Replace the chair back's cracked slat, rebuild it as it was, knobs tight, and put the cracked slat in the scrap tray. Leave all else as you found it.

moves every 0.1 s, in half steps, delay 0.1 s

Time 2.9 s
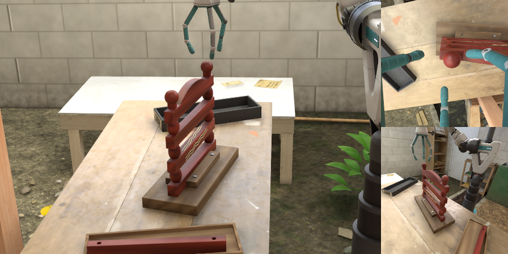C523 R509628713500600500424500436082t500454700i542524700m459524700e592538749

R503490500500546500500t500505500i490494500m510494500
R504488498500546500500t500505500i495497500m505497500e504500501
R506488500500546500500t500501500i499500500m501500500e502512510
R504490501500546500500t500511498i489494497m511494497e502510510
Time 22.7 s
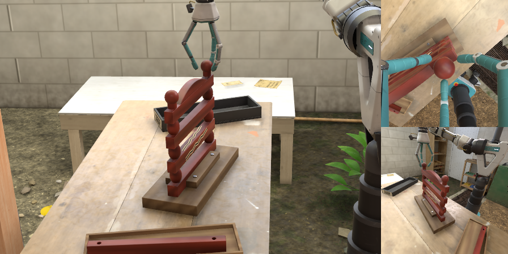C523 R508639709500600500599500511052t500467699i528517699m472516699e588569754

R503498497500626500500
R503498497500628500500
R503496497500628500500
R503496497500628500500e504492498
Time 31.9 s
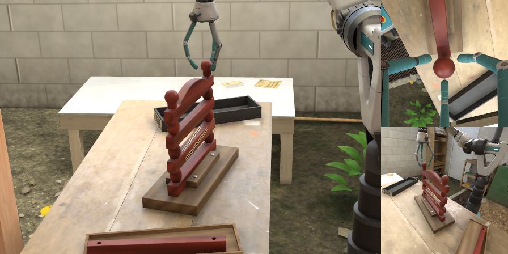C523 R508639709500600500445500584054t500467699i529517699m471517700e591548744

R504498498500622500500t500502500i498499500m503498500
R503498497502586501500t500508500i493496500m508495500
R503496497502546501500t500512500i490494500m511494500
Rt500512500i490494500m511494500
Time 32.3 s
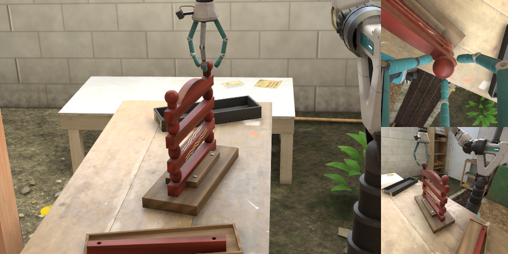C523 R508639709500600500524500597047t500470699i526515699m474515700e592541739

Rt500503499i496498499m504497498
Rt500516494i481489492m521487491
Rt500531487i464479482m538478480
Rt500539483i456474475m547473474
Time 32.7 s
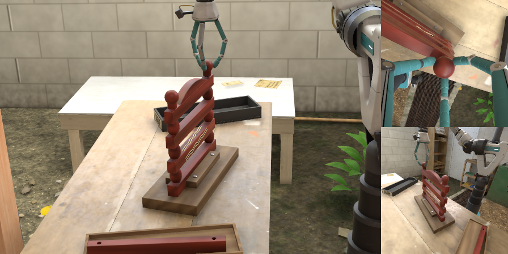C523 R508639709500600500530500595033t500476699i519511699m480511699e592540738

R501496498500492500500t500537484i457475477m546474475
R503496500500456500500i457474477
R503494500500414500500t500536485
R503494500500384500500
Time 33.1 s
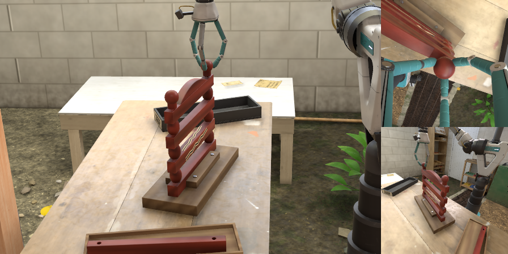C523 R508639709500600500523500597030t500478698i518511698m481511699e591541739

R503494500500372500500
R503494500500368500500
R503494500500368500500
R503494500500368500500
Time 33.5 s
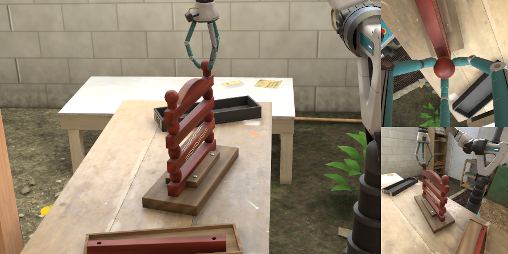C523 R508639709500600500461500592030t500478698i518511698m481511699e591549744

R503494500500370500500
R503494500500370500500
R503496500500368500500
R503494500500368500500
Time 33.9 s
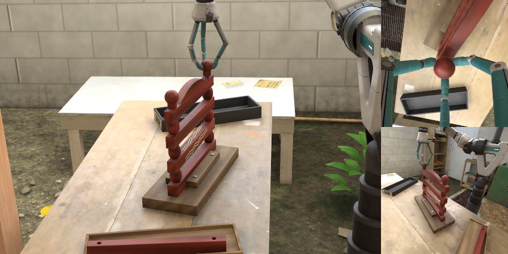C523 R508639709500600500404500528030t500478698i519511698m482512699e591555748

R501494498500368500500e494536516
R500494500500368500500i456473476m544472475
R500494500500368500500
R503494500502370501500
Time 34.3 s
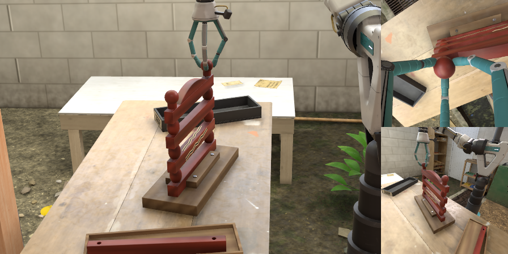C523 R508639709500600499413500450030t500478698i519511698m482512699e590560751

R501494498502370501500
R503494500502370501500
R500494500503368500500e494522508
R501494498503368500500
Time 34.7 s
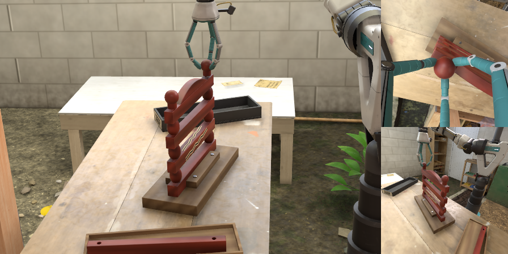C523 R508639709500600499474499403030t500479698i518511698m482512699e590564752

R501494498502370501500
R501494498500370500500
R501494498500370500500
R501494498502370501500e498520506
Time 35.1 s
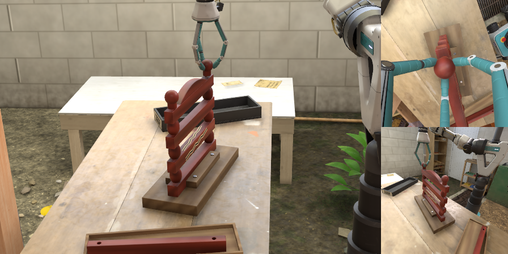C523 R508639709500600499551500414030t500479698i518512698m481512699e589566753

R501494498502370501500
R503494500502370501500
R501494498502376501500t500527490i467479484m535478483
R501494498502412501500t500509497i488492496m513492496
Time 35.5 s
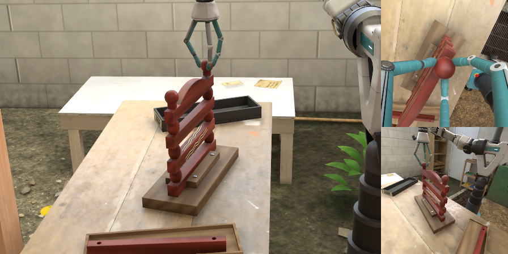C523 R508639709500600500594500467030t500479698i518512698m481511699e588569753

R501496498500454500500t500499500i501500500m500501500
R501496498t500499500i501500500m500501500
Rt500499500i502500500m500501500
Rt500498500i502500500m500501500
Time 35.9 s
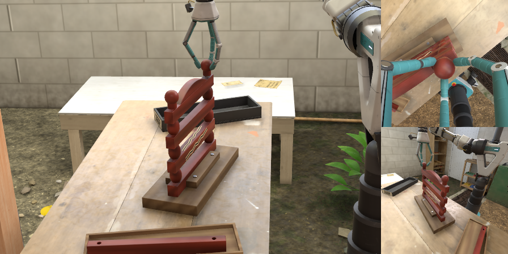C523 R508639709500600500599500515035t500476698i519513699m478512699e588569754

Rt500494500i506503500m495503500
Rt500492501i508504501m493505500
hold
R503496497502506501500m497501500
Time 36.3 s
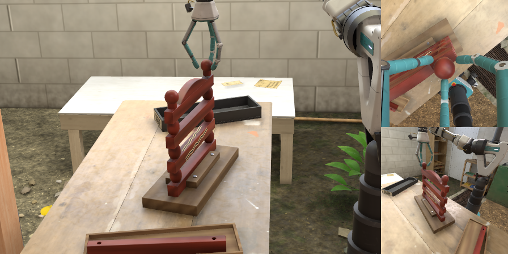C523 R508639709500600500599500515050t500469699i526516699m472516699e588569754

R503496497502544501500t500499501
R503496497500586500500i501500500e505504504
R503498497499616502500t500499500
R503498497500626500500
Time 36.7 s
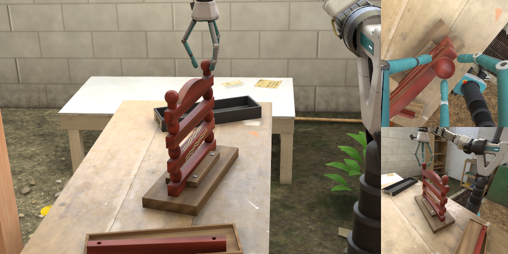C523 R508638709500600500599500483053t500467700i528517700m471517699e588568753

R501498498500628500500
R503496497500628500500
R503496497500630500500e506494500
R504498498500630500500
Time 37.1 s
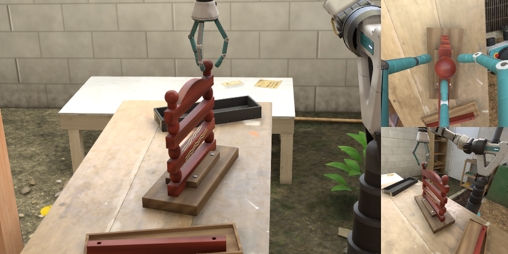C523 R508639709500600500566500425054t500467699i529517700m471517699e589566753

R501498498500630500500
R501498498500628500500
R503496497500628500500e503490497
R503496497500630500500
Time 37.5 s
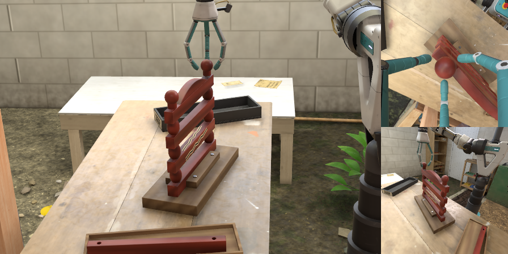C523 R508639709500600500492500400054t500467699i529517700m471517699e589564752

R503498497500630500500
R501498498500630500500
R503496497500628500500e504488495
R503496497500628500500
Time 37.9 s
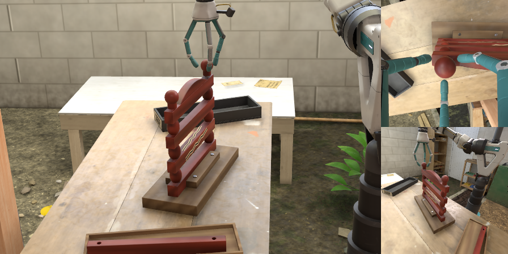C523 R508639709500600500417500444054t500467699i529517700m471517699e590560751

R503498497500630500500
R501498498500630500500
R501496498500630500500
R504496498500630500500
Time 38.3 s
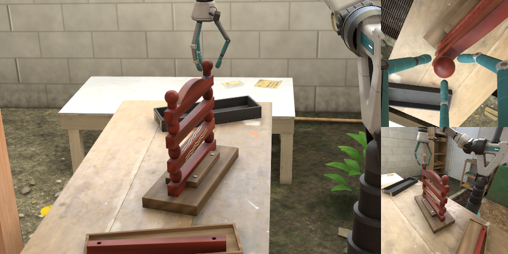C523 R508639709500600500402500519054t500467699i529517700m471517699e590556749

R503496497500630500500e505478488
R503498497500628500500
R501498498502628501500
R501498498502628501500
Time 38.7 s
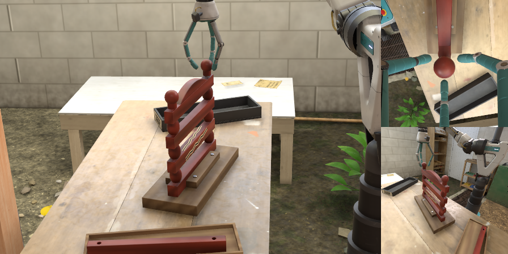C523 R508639709500600500445500583054t500467699i529517700m471517699e591551746

R503496497500630500500
R503496497500622500500t500502500i498498500m502499500
R501496498500586500500t500508500i493496500m507496500
R501496498502546501500t500511500i490494500m510494500
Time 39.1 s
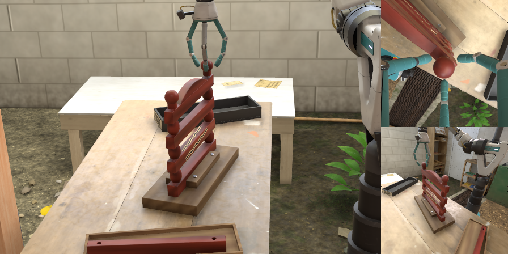C523 R508639709500600500510500599053t500467699i528516700m471516699e591543741

Rt500511500i490494500m510494500
Rt500501500i499499500m501500500
Rt500513495i483491493m517490493
Rt500528489i466480483m535480483
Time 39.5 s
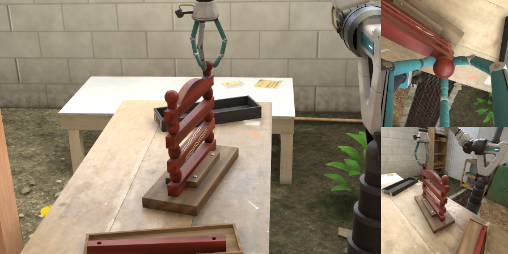C523 R508638709500600500530500595036t500475700i520512700m479512700e592541739

Rt500538484i455474475m546473475
R503496497500492500500i457474477
R504496498500456500500i458474477m544472476
R504494498500414500500
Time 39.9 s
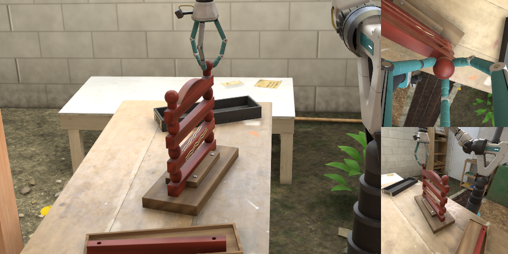C523 R508639709500600500527500596031t500478698i517511698m481512698e592541739

R504494498500384500500
R504494498500372500500
R504494498500370500500
R504494498500370500500m542471476
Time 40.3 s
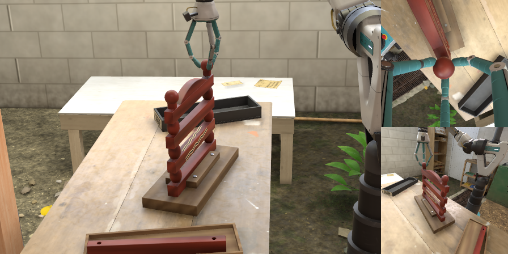C523 R508639709500600500470500595031t500477698i517511698m481512698e591547744

R503494500500370500500
R503494500500370500500
R504494501500370500500
R504494501500370500500
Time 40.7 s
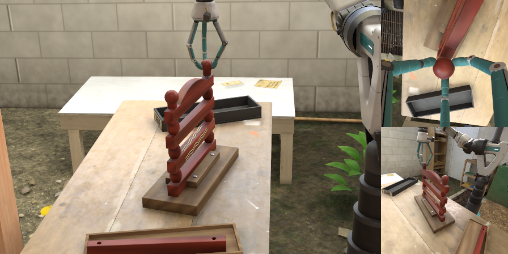C523 R508639709500600500407500536031t500477698i518511698m481512698e591554747

R504492501500370500500m542470476e496536517
R503492503500370500500e497534516
R502492501502368501500e494532513
R502492501502368501500m541469476
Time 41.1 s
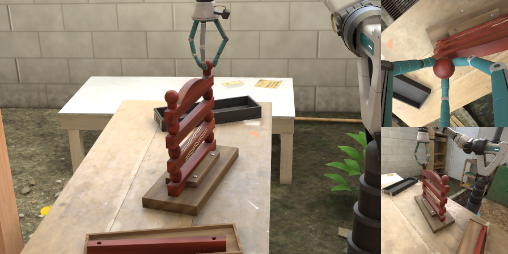C523 R508639708500600499409500459031t500478698i518511698m482512698e590559750

R502492501502370501500
R502492501502370501500
R500492503502370501500
R499492502502370501500i459472476m541468475e495520506
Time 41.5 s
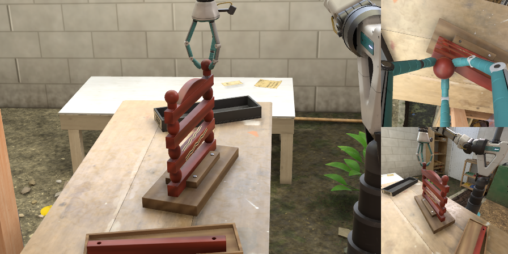C523 R508639709500600499465499406031t500478698i517511698m481512698e590563752

R499492502502370501500e495520506
R499490502502370501500e495520506
R500490500502370501500e496516505
R500490500502370501500e496516505
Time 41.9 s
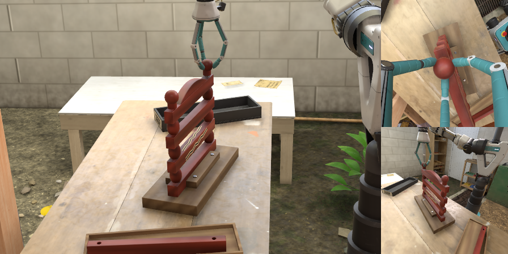C523 R508639709500600499533499406031t500478698i517511698m481512698e589566753

R498490499502370501500
R498490499502368501500
R498490499502368501500
R500490497500376503500
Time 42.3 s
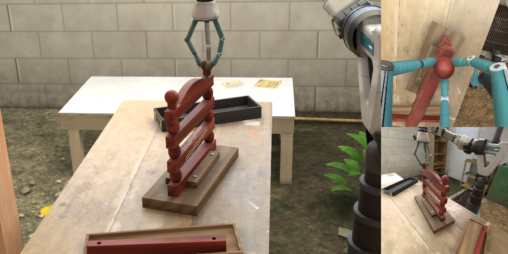C523 R508639709501600500591499458031t500478698i517511698m480512698e589568754

R500494497500414500500t500535486i460473478m542468475
R501496498
hold
hold
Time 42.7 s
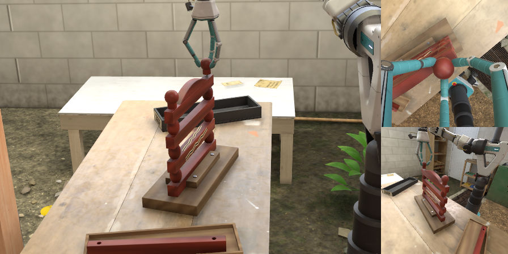C523 R508638709501600500599499514031t500477698i516511698m480511698e588569754

Ri461473478
R503492497
R501474496500504503500
R503452497500510503500e503498500
R511434491500522500500
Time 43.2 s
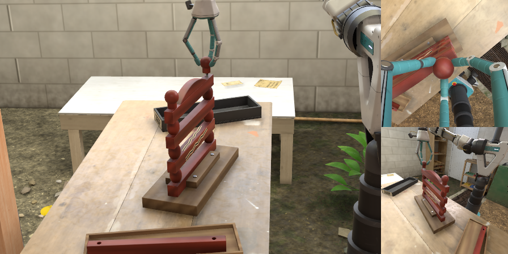C523 R508635709500600500599500513031t500477698i517510698m480511698e588568753

R523434485500532500500i462473479
R544456470500540500500
R566488456500542500500
R576524451500544500500
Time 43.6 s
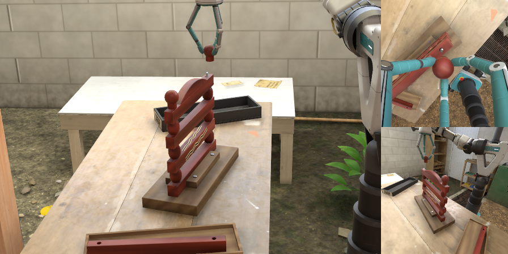C523 R513626706499600500600501493031t500476698i517510698m481511698e590566753

R573552452500544500500
R567572455500544497500
R562584458500544497500
R555590463498544499500
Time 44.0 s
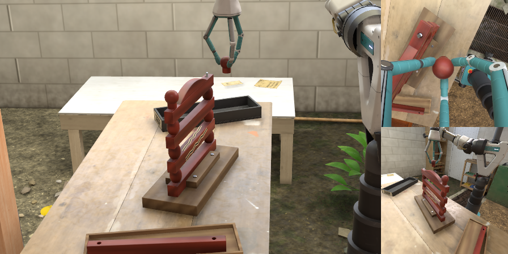C523 R525636698500600500594500467031t500476698i517510698m481511698e595570756

R548590465500542500500
R532568469500530500500e508514506
R518540476e506468492
R508518488500508500500i463474479m541468475e516432482
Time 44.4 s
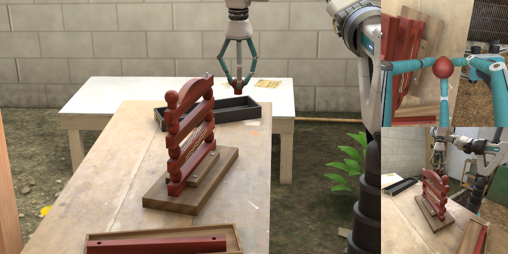C523 R533651693500600500585500447031t500476698i517510698m481511698e596575758

R508510497498506499500e523408470
R513514488498502496500e514362438
R516518482497502495500e502322396
R511514491500506497500e498300354
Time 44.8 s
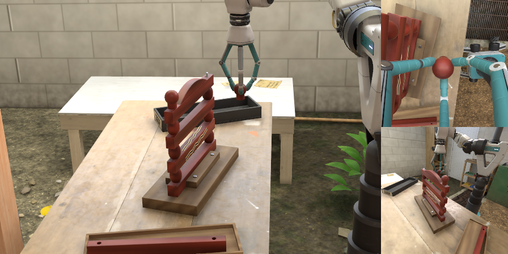C523 R534654691502600499583498445031t500476698i517510698m480510698e598557751

R501504508502512504500e505322341
R495498515502512507500i464473480e506382376
R497500510500508506500e500438426
R500506503500506503500e493472459
